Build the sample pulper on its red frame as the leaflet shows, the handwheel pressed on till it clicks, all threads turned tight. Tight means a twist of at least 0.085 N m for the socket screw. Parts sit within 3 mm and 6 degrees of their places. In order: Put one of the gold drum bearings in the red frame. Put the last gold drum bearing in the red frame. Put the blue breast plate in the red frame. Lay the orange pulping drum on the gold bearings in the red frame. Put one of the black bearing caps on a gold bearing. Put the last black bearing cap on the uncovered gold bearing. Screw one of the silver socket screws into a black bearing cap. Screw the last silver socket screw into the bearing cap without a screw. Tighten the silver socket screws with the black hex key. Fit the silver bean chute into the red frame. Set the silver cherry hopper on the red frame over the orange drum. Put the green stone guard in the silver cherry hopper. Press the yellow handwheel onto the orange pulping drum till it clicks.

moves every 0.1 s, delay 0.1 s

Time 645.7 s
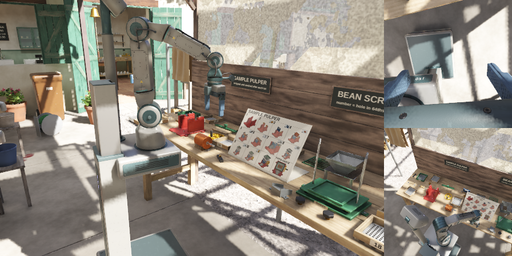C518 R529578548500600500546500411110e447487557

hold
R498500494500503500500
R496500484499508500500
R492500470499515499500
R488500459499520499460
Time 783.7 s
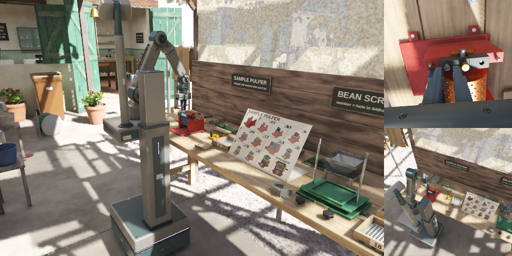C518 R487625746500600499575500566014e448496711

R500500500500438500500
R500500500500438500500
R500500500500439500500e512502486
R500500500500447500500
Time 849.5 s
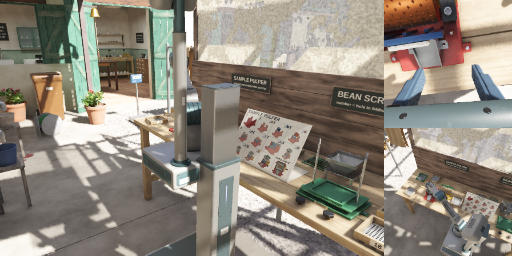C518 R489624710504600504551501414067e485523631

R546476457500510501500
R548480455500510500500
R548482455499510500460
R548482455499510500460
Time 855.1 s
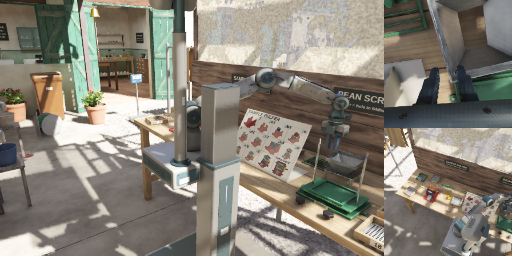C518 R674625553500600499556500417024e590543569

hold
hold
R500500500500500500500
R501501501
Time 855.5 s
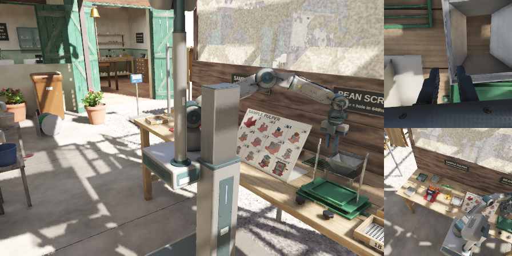C518 R674625554500600499565500424024e590543569

R504504504
R509507507
R512511509501500500500
R511515508
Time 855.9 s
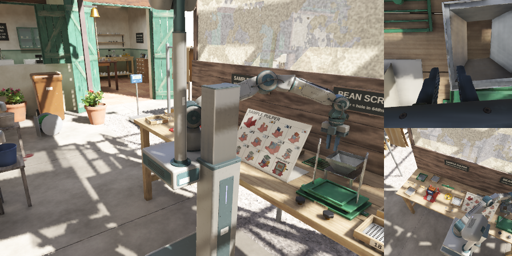C518 R676627556500600499566500425024e591546569

R508517505
R504517503
R501515502
R500512500
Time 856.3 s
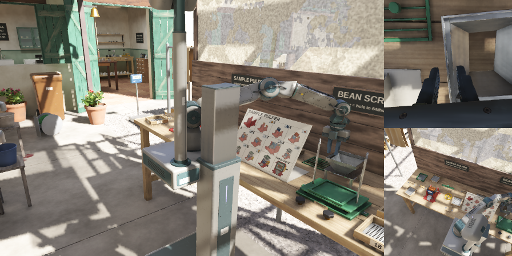C518 R679634558500600500566500425024e594554568

R500507500
R500503500
hold
R500500500500500500476
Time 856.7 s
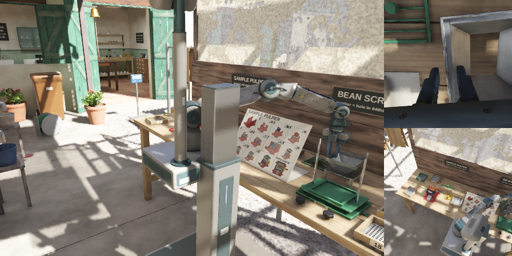C518 R679636558500600500566500425024e595555568

hold
hold
hold
hold
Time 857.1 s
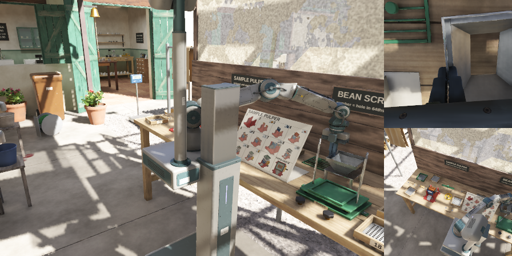C518 R679636558500600500566500425003e595555568

hold
R500493500
R499484500
R499468500
R498454502499499499500
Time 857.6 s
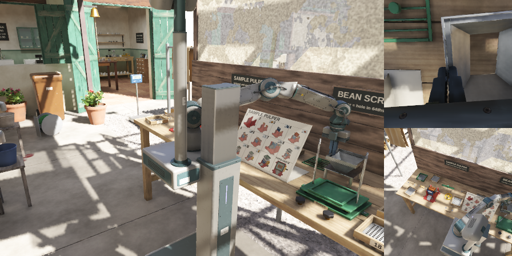C518 R679632558499600501566501424003e594554568

R496441505499498499500
R492435508499498499500
R489432509500497499500
R487431512500497500500
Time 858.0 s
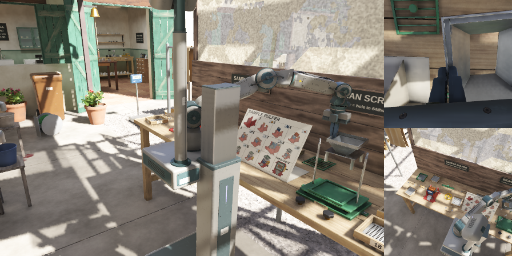C518 R676605561500600500568500426003e588540569

R485431513499497500500
R484432514499497500500
R481435514500496499500
R478440516500495499500
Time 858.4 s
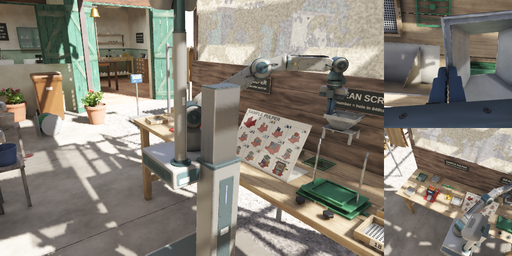C518 R670580566500600500570500429003e584532570

R474451523500494499500
R470463532499493500500
R465478539499491500500e464467525
R461488542499490500500
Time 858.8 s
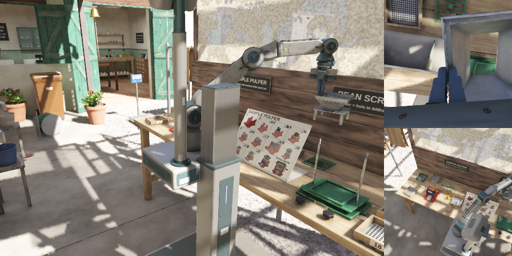C518 R659562576500600500576500436003e574520574

R456494544500489500500
R455496543500489500500
R455498543500490499500
R455499544500490499500
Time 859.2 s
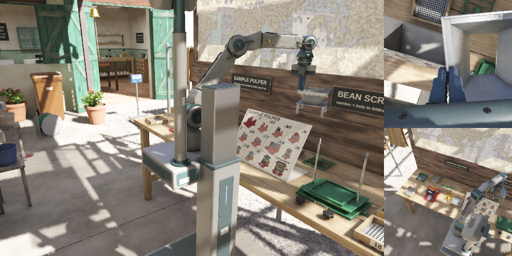C518 R641560594500600500586500448003e556506582

R454499543500490500500
R455498542500489500500
R455498543500489500500
R455499544500490499500
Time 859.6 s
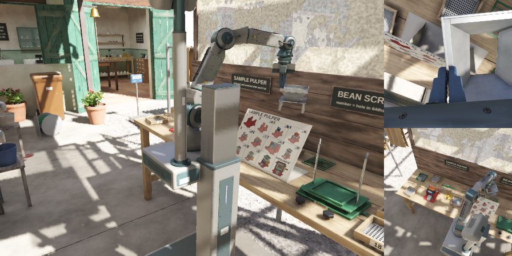C518 R622560612500600500592500462003e540498584

R455499544500490500500
R455498543500489500500
R455499543500489500500
R455499543500490499500
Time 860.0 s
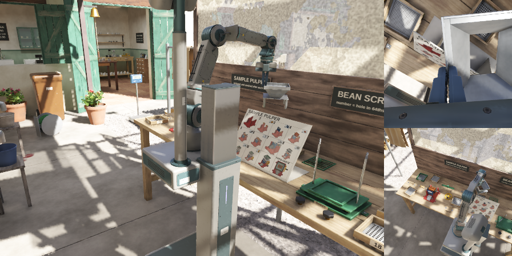C518 R603560630500600500597500476003e529494584

R455499543500490499500
R455499543500490500500
R455501543500489500500
R455503543500489500500
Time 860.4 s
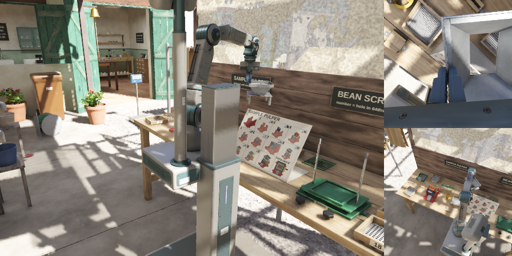C518 R584560648500600500600500490003e523493586

R455508543500490499500
R455512543500490499500
R455516543500490500500
R455517543500490500500
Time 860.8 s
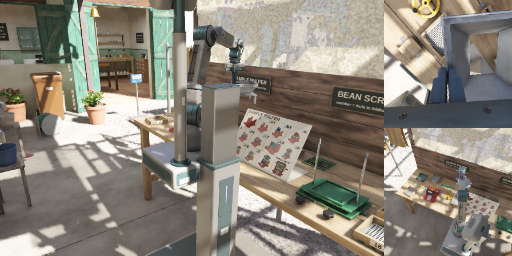C518 R566564666500600500600500506003e519494591

R455518543501490500500
R455517544501489500500
R455517543500489500500
R455518543500490499500
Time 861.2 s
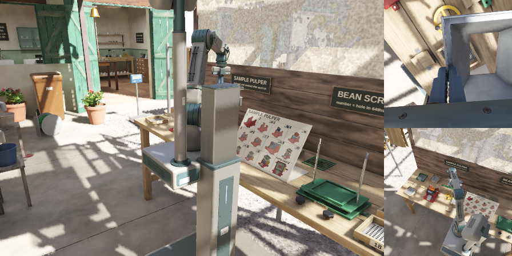C518 R547572684499600500598501521003e516498601

R455518543501490499500
R455517543501490499500
R455517543501490500500
R455518543500490500500
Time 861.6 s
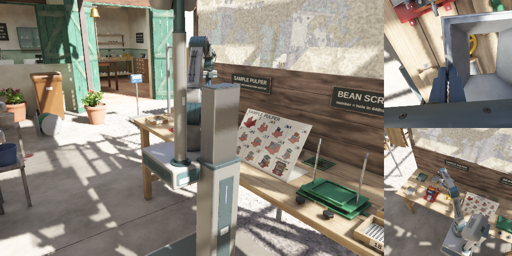C518 R528580702500600500594500535003e512506615

R455518543500489500500
R456518543501489499500
R457520542501490500500
R458521539501491500500
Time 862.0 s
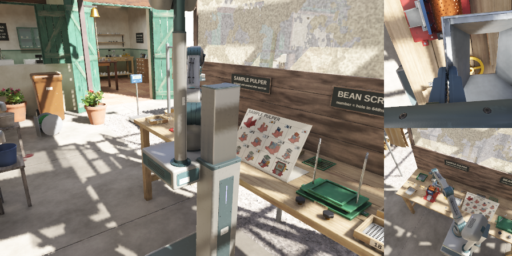C518 R509588720500600499587500549003e507519630

R466521533501492500500
R475519524501494499500
R487514513
R495509506501499500500
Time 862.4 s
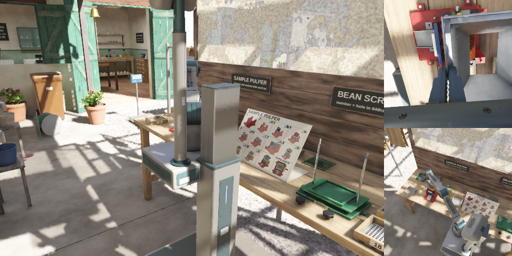C518 R496597732500600499582500558003e500538643

R499503502
hold
hold
hold
R497500498501500499500
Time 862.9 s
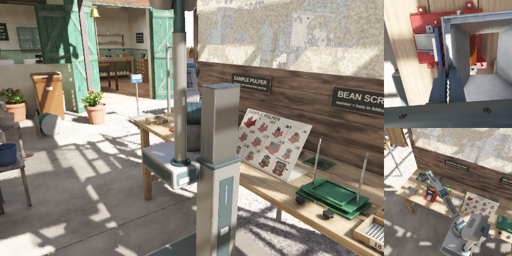C518 R496599733500600500581500558003e500541645

R494502495
R490503491501500499500
R488504490501501499500
R488505491
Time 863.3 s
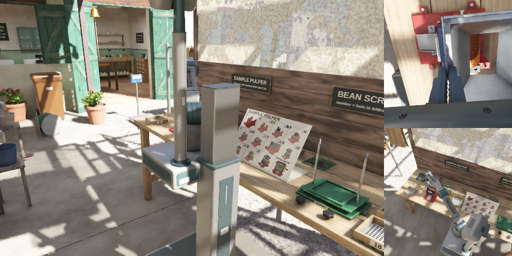C518 R493600731500600500581500558003e499537643

R490506493501500499500
R494506495
R497506497501500499500
R499505499
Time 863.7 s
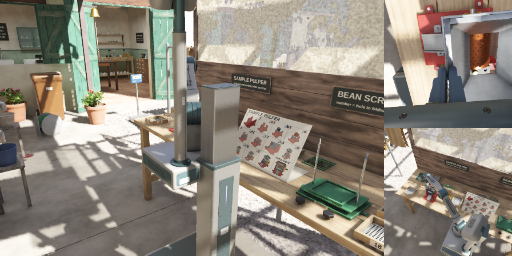C518 R489603728501600501582499558003e496533640

R500505500
R501504500
R501504500
R500503500
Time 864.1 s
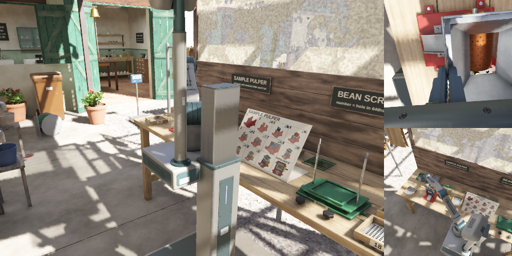C518 R489605727501600502582498558003e496533640

R500502499
hold
R500499500
hold
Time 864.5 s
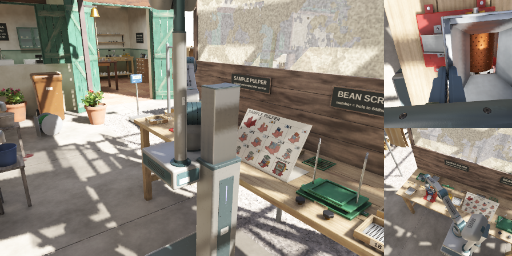C518 R489607727501600502582498558003e496533640

hold
R500502500
R500504500
R500506500
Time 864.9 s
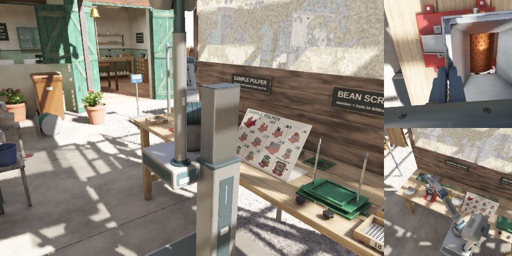C518 R489607727501600502582498558003e496533640

R500505500
hold
R501502500
hold
hold
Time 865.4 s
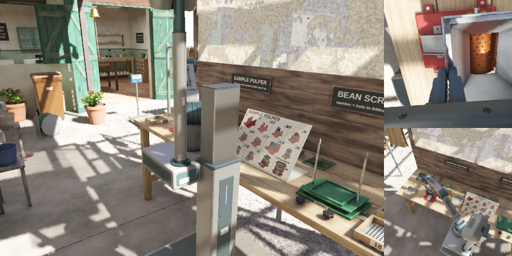C518 R489609727501600501582498558003e496534640

R501503500500500500513
hold
hold
hold
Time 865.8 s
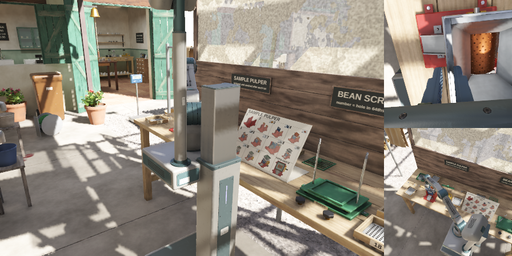C518 R489609727501600501582499558016e496534641

R501499500
R501493500
R502485499
R504477497500501500500
R512476493500504500500
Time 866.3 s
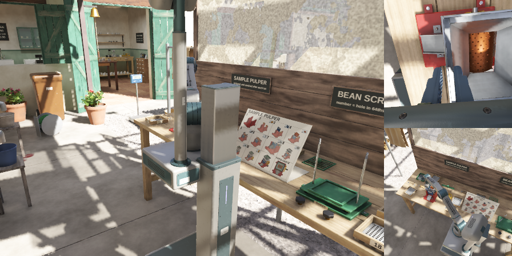C518 R489606727501600501582498558016e496533640

R522478488500507500500
R534484480500510500500
R543491475500513500500
R548497473500515501500
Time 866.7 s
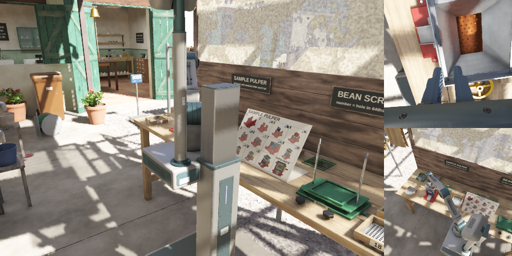C518 R498597723501600501587498550016e500525635

R549502473500515501500
R550507472500515500529
R550510472500515500500
R550512472499515500500e521488486
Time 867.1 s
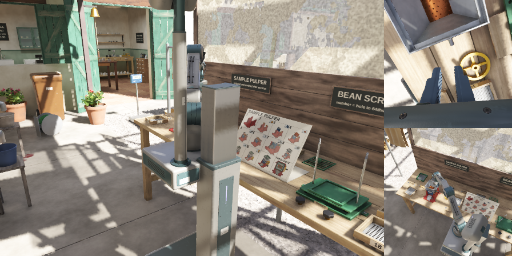C518 R518598711501600502595499530033e508515626

R550512473499515500500e521491488
R550512473500514500500e518493489
R550513472500514500500
R550512472500515500500
